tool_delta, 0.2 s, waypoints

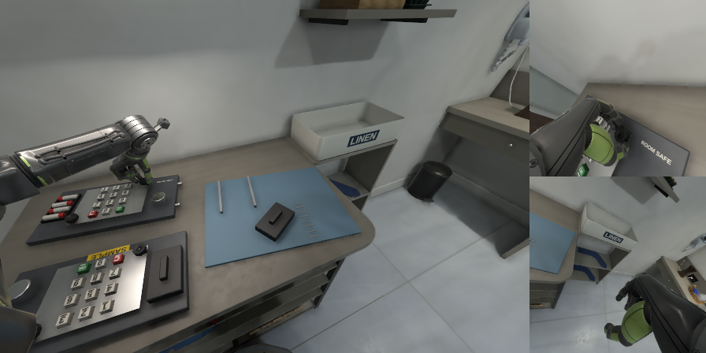R 436 233 172, 0 100 -1, 18 1 98, 28, tips 15 17 124, 15 77 125, 6 43 74, -10 40 66, -21 39 60. L -400 421 475, 1 100 1, 96 0 -29, 29, tips 15 -25 124, 23 -69 125, 6 -69 125, -10 -40 66, -22 -39 59. Base. Head 10 41. Camera 468, 0 65 76, 100 0 0

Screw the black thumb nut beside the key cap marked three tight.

R500500500500500500501t500500500m500500500r500500500l500500500 L500501501500499454501t500500500i500500500m500500500r500500500l500500500 B500500500
